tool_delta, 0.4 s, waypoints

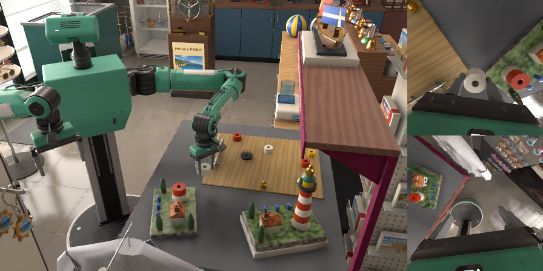R -439 613 830, 1 100 0, -82 1 -58, 110. L -12 842 1092, 0 100 0, -82 0 -58, 50. Base. Camera 954, -1 53 85, 100 2 0

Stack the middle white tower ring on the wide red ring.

R500501500 L500596477500500500490 B500500500
